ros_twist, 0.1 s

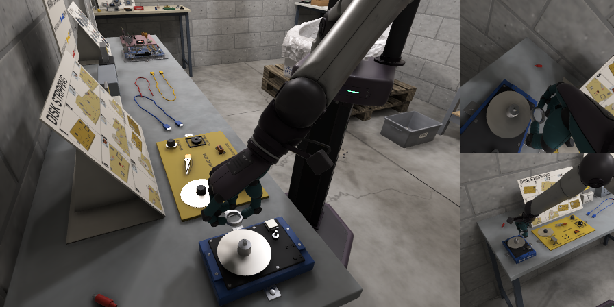R 663 -22 71, 0 0 -100, 77 -64 0, 16, tips 17 24 106, 17 67 107, 6 44 68, -10 41 60, -21 40 54. Base. Camera 966 131 451, -73 -39 -56, -48 88 2

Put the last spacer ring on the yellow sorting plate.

twist: {linear: {x: -0.134, y: -0.193, z: -0.002}, angular: {x: 0.00, y: 0.00, z: 0.00}}
gripper: {position: 0.014}
thumb: {thumb_x: 0.000, thumb_y: 0.000, thumb_z: 0.000}
index: {index_x: 0.000, index_y: 0.000, index_z: 0.000}
middle: {middle_x: 0.000, middle_y: 0.000, middle_z: 0.000}
ring: {ring_x: 0.000, ring_y: 0.000, ring_z: 0.000}
little: {little_x: 0.000, little_y: 0.000, little_z: 0.000}
cmd_vel: {linear: {x: 0.000, y: 0.000}, angular: {z: 0.00}}
